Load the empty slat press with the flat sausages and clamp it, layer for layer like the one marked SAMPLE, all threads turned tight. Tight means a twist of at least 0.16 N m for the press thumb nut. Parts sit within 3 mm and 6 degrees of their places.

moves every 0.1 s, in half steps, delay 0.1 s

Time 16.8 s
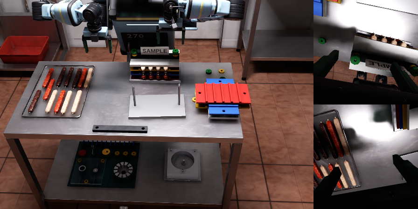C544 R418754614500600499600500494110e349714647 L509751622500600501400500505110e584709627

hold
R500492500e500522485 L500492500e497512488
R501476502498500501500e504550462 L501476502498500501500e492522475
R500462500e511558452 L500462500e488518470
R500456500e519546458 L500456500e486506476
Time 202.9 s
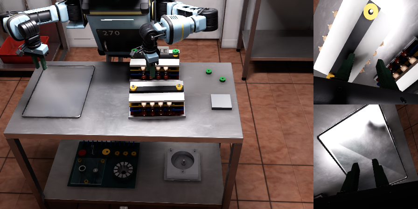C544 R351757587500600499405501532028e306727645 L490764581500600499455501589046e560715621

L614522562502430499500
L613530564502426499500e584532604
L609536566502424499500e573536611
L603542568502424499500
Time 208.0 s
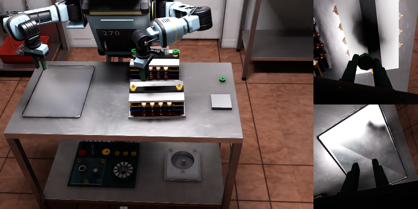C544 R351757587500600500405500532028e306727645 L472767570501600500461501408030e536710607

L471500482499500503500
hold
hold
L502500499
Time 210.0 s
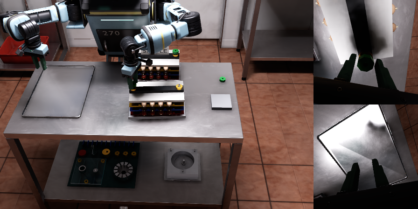C544 R351757587500600499405500532028e306727645 L463772567500600500461500408040e531713604

L507456501
L539456516e535472522
L576470534501500497505
L605484546499498498500
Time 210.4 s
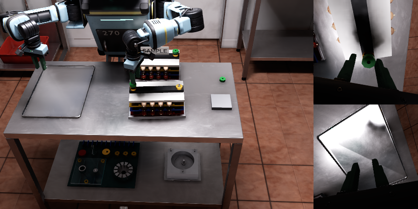C544 R351757587500600499405501532028e306726645 L471764571501600500461500408040e538708608

L617496549500498500500
L620502550
L621508552502498499500
L619514553502496499500e594526587
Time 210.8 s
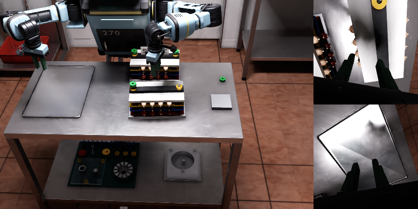C544 R351757587500600500405501532028e306727645 L493764580500600499462500407045e556711619

L618520551502496499500e589532596
L618526551500496500500e579546599
L615534550499494498500e570552603
L613546549501494497500
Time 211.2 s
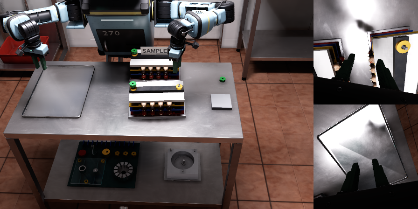C544 R351757587500600499405501532028e306727645 L522770593500600499466499406045e579722645

L610554548502494499500
L608560547502492499500
L606562548500492500500
L606558548499492498500
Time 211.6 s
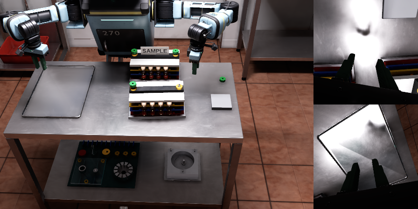C544 R351757587500600499405501532028e306727645 L545782604500600500471500404045e587734668

L610552548499494498500e505544602
L612548547502496499500e497544594
L607546545502496499500
L586538536
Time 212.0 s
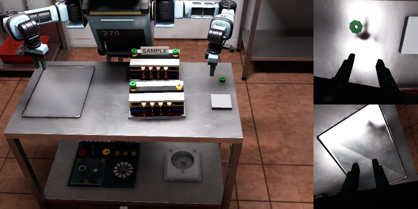C544 R351756587500600499405501532028e306727645 L568793614500600500475500403045e587743688

L561532527
L531516513
L510506504
hold
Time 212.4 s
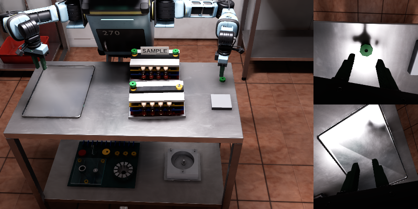C544 R351757587500600499405500532028e306727645 L577797618500600500475500403045e586745694

hold
R526496496500468500522 L506526498500500500496
R555494491500436500500e522488465 L511550495e500504500
R575492487500416500500e532480457 L509556496e500506496
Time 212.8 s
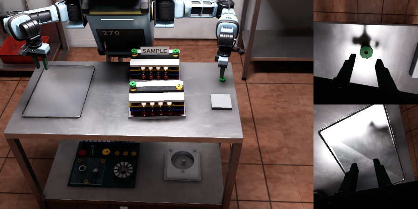C544 R357756586500600500400500509047e309726642 L578803618500600500475500403041e586745694

R579490487500408500500e534480456 L506544498498500501500
R582490488500404500500e541472453 L502524499
R583492488502402499500e545478451 L501508502500500500478
R591492485501402497500e553486446 L500502500
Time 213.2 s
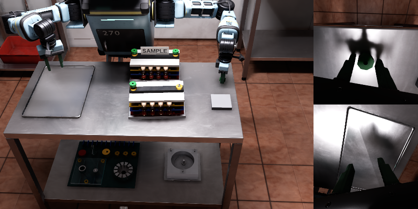C544 R374754583500600500418500442050e318720631 L579809618500600500475500403031e586745694

R595494483501404497500e559478448
R596494482500402500500e566472449
R598494481500402500500e574484448
R601496483499404498500e575496450
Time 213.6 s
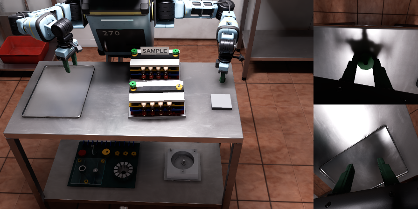C544 R395753580500600500478500402050e332716620 L579809617500600500475500403030e586745693

R603498482499404498500e584502451
R605502481499402498500e590498455 L500490500
R606504480499402498500e590478466 L496472495
R605510481500402500500e596488470 L478450477
